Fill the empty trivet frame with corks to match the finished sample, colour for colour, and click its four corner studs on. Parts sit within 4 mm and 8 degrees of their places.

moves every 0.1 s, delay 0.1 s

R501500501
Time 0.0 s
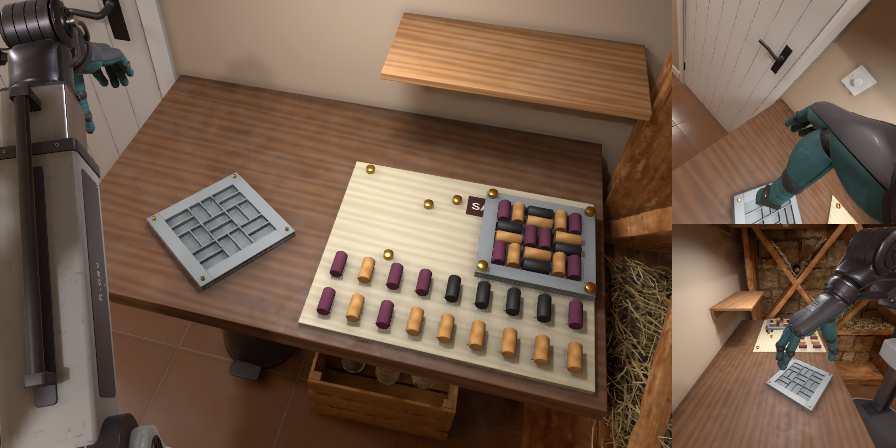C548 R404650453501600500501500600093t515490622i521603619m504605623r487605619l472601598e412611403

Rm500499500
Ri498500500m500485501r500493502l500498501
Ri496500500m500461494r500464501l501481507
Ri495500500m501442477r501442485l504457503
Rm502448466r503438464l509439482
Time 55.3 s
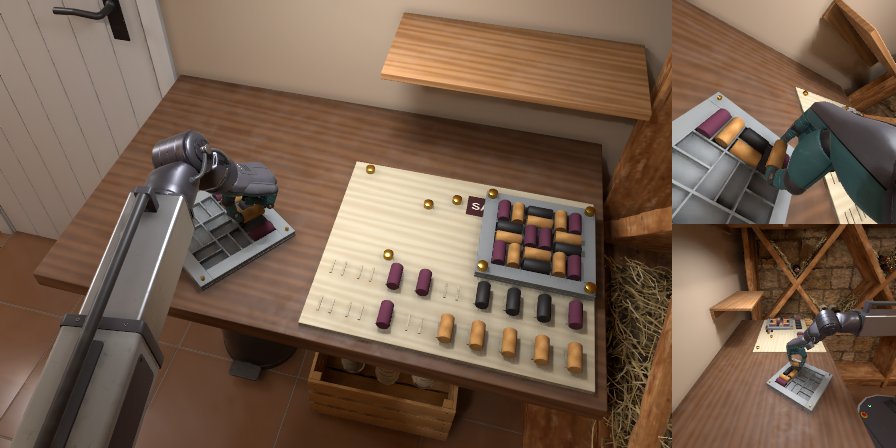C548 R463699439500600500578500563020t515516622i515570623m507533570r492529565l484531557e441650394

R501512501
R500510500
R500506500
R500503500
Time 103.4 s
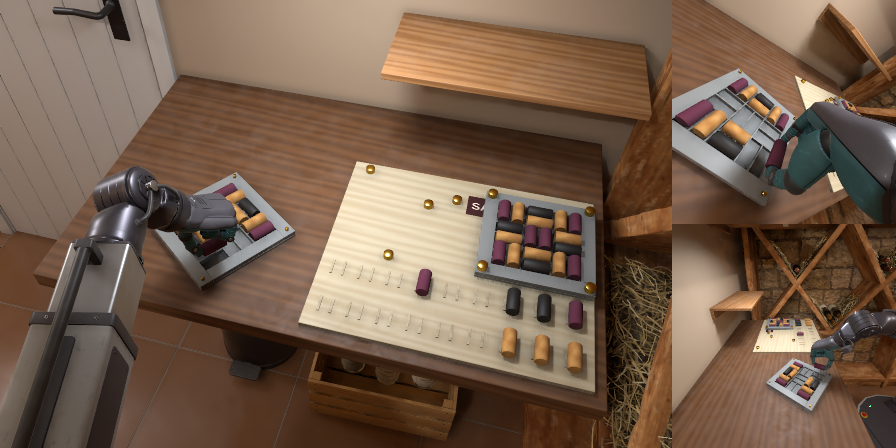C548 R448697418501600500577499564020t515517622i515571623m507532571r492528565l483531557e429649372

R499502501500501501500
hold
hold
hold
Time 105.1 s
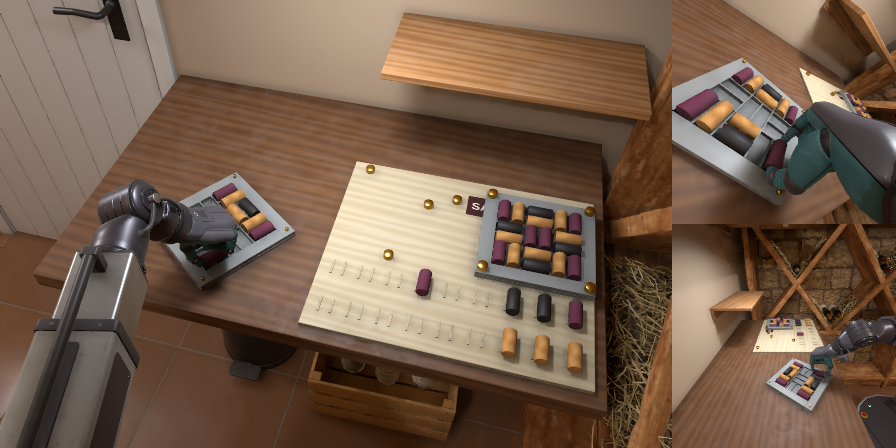C548 R448704418500600500578500563020t515517622i515571623m507532571r492528565l483531557e428655373

hold
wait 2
Rt500507499i501494499
R501501501t500500499i499500500r500499500
Rt500499500i500501500r500500499
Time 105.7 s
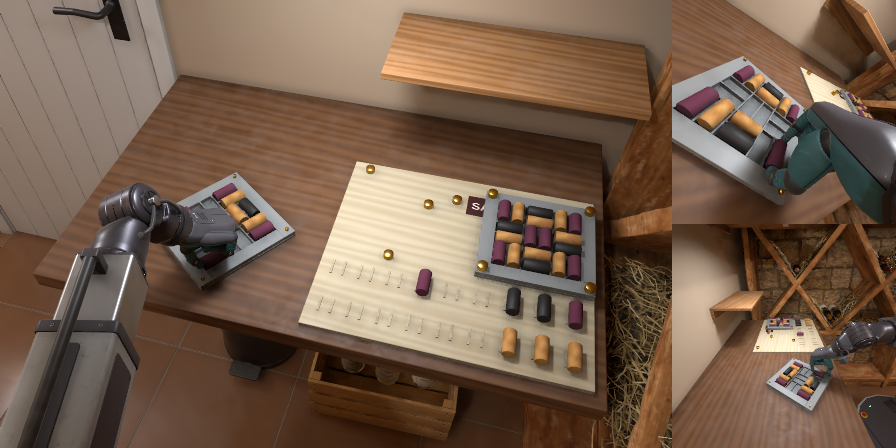C548 R448705418500600500578500563020t515517622i515572623m507532571r492528565l483531557e428656373

Rt500499500r500501500
Rt500499500i501500500r500501500
Rt500498500i500501500
Rt500494500i500505500m500500501l500500501
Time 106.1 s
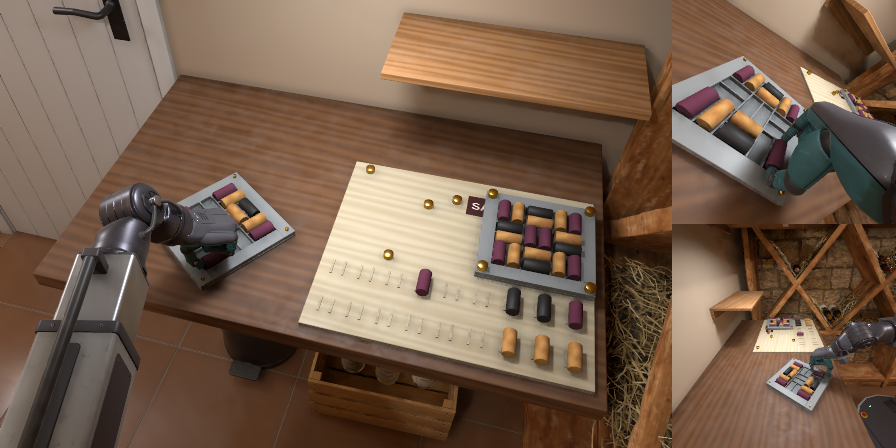C548 R448705418500600500578500563022t515515622i515573623m507532571r493529565l483531557e428656373

R500499500t500491500i500511500m500502508r499501504l500500502
R500490500t500489500i500512500m500502509r499501506l499500508
R503480500t500495500m499502509l499500506
R517478495500497499500t500501500m499503508l499501509
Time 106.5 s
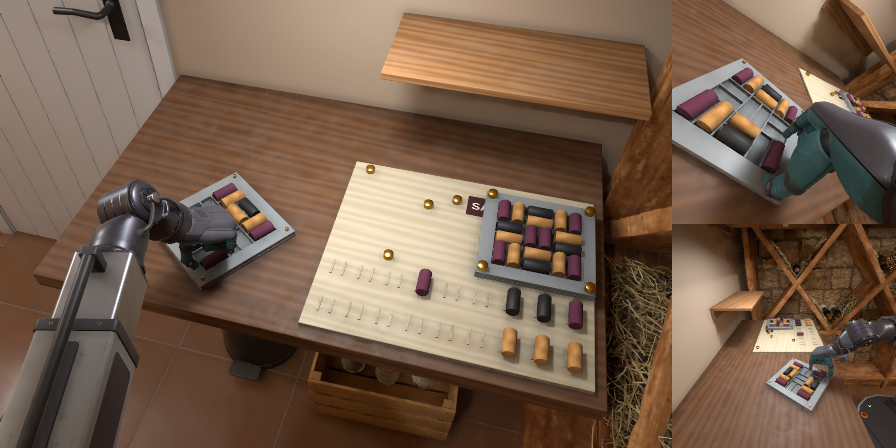C548 R448702418500600500578500563039t515505622i515584623m507533578r492529570l483530561e428655373

R533481489501494499500m499502507r500501503
R545488485501493500500m500501503r500501503l500501506
R550495483501493500500m500501503r500501503
R553498482501493499500r500501503l501501502
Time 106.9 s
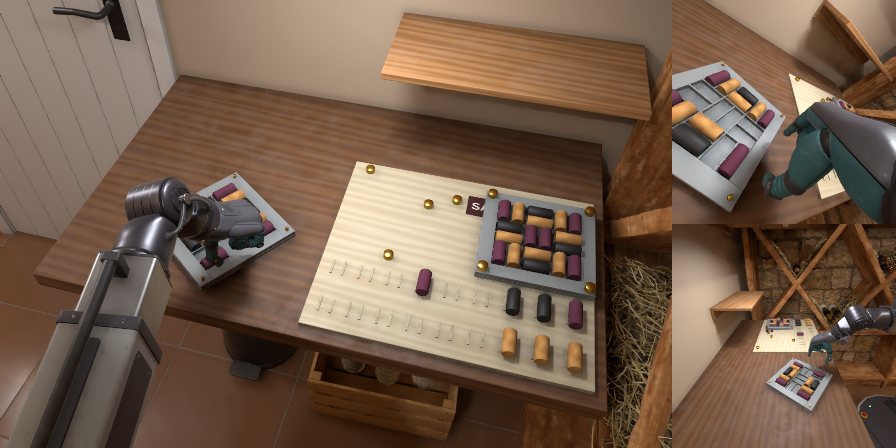C548 R462696413500600501572499569039t515507622i515587623m506535585r492531575l482531568e438648367

R553500481502493498500r500501503l501501502
R553500481502493498500
R554500481501493499500
R553500482501493499500
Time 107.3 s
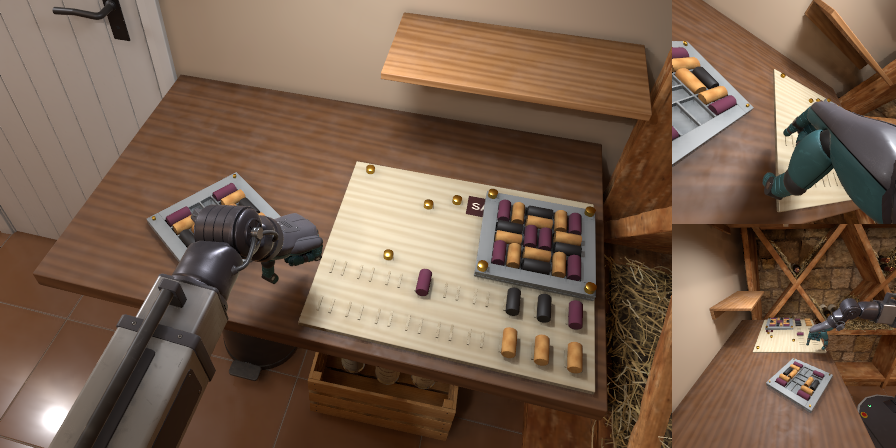C548 R485695405502600503564496577038t515508622i515587623m506536586r492532578l482532570e458649357

R553500482501493499500
R553500482501493499500
R553500482502493499500
R553500482502493498500
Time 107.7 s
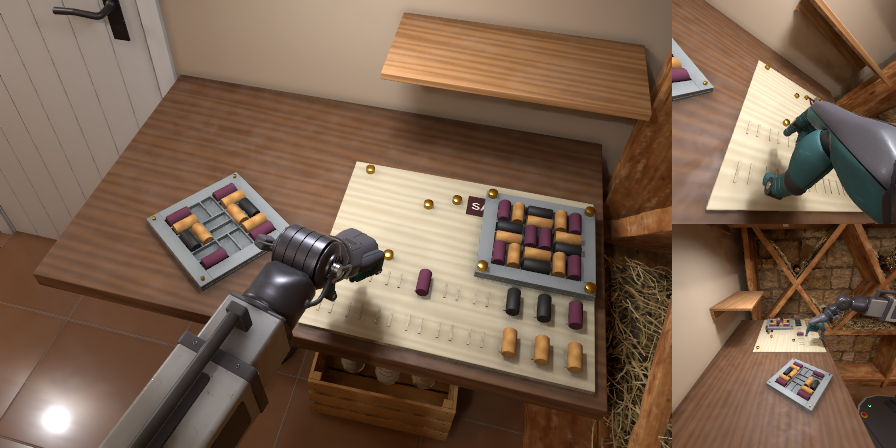C548 R508695397502600505555495583038t515508622i515587623m506536587r492532578l482532570e479649349

R553500481501493498500
R552500482501493499500
R553500482501493499500
R553500482501493499500
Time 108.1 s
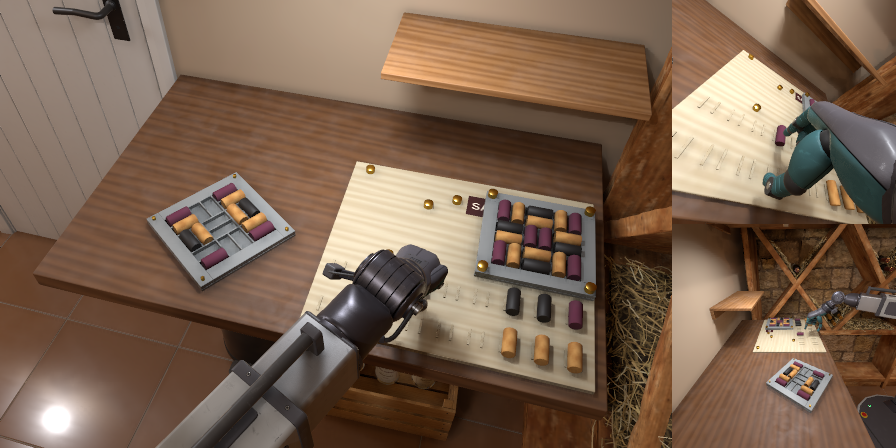C548 R530695389503600508546492589038t515508622i515587623m506536587r492532578l482532570e500650342

R552501482501493499500
R552501482501493498500
R552501482501493498500
R546503484501493499500
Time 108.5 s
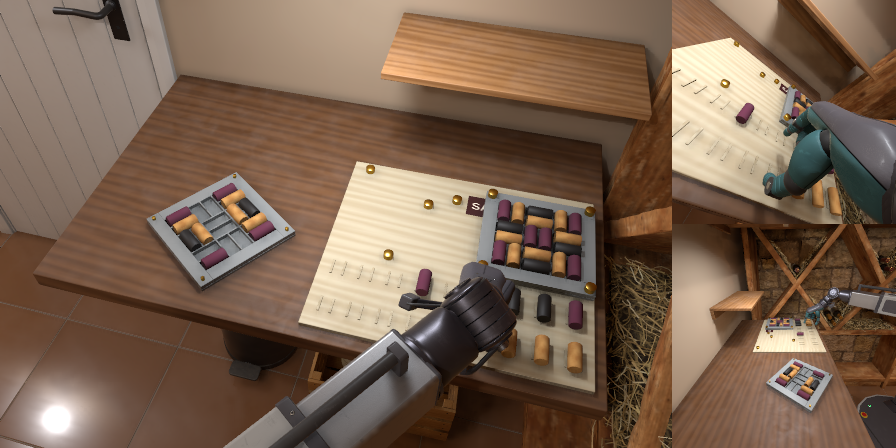C548 R553695381503599510536490593038t515508622i515587623m506536587r492532578l482532570e522650335

R540505486501494499500
R528507490501495499500
R516508495501496499500
R507505498
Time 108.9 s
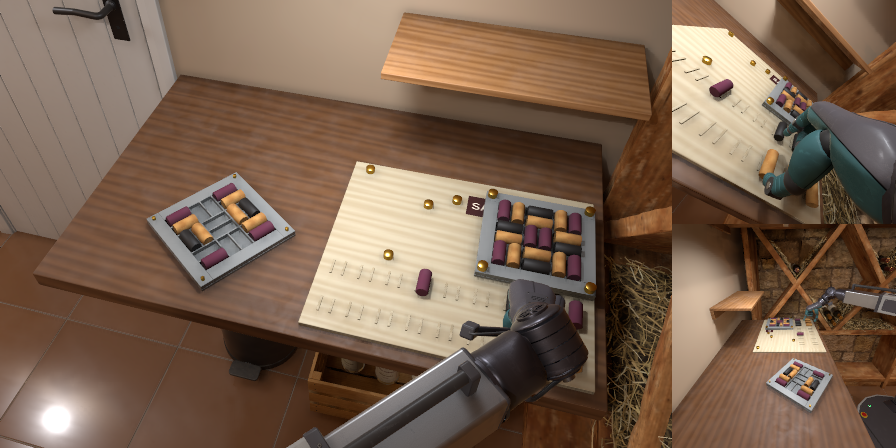C548 R568698375503599512527488596038t515508622i515587623m506536587r492532578l482532570e540652329

R501502500
hold
hold
hold
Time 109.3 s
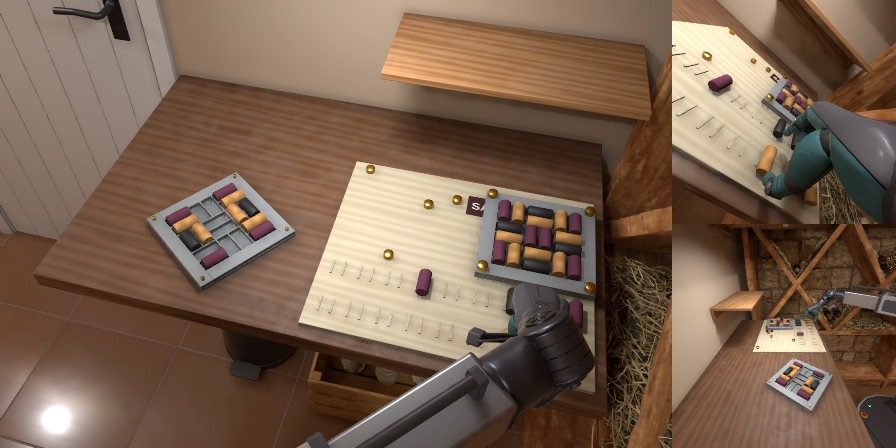C548 R569699375503599512526487596038t515508622i515587623m506536587r492532578l482532570e542654329

hold
hold
R498500502
hold
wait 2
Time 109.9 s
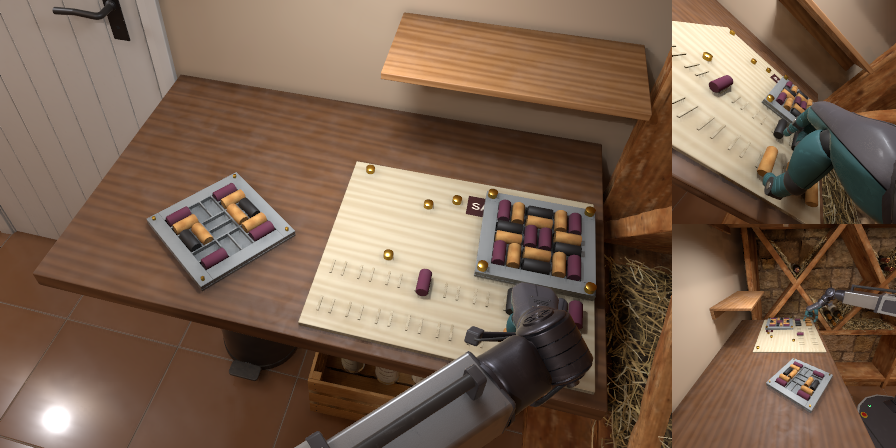C548 R569699375504599512526487596038t515508622i515587623m506536587r492532578l482532570e542654329

R499506500t500502500i500496500
R499513499t500506500i500492500
R499514500t500509500i500490500
R500510501500499500500t500509500i500489500
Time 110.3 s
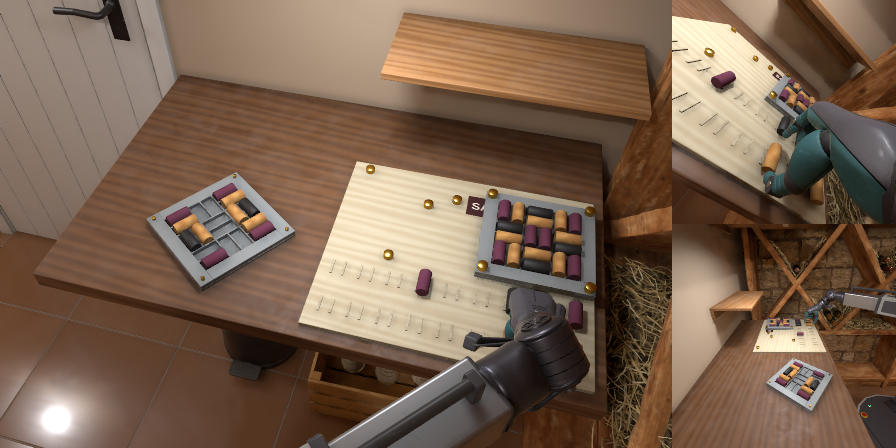C548 R568702375503599512526488596032t515511622i515581623m506536587r492532578l482532570e541656329

R500507501t500507500i500489500
Rt500505500i500489500
R499502501t500495500i500501500
Rt501500500i501497500m500500499r500499498l500500499
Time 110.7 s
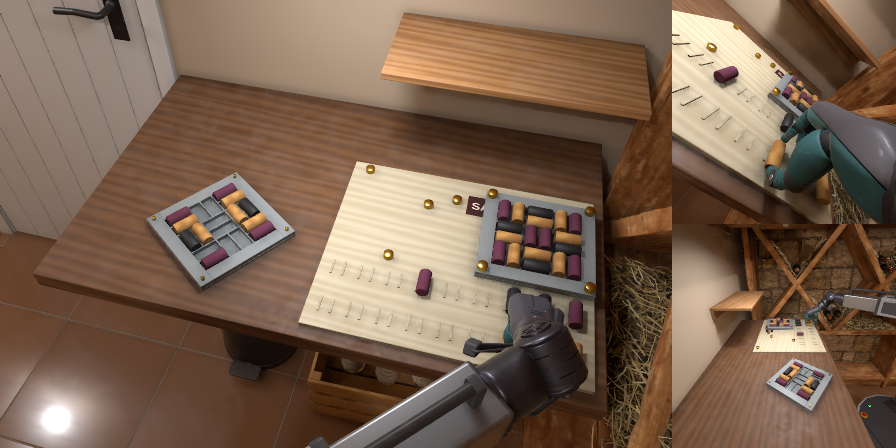C548 R569705375503599512525487596022t515517622i515572623m506536587r492532578l482532570e542659328

Rt501506499i501493499m500498496r500499496l501499497
R499498501t501509498i501489498l502499496
R499489501m500498496r500499496l502499496
R497479502499501500500t500513498i501487498m500498496r500499496l502500496
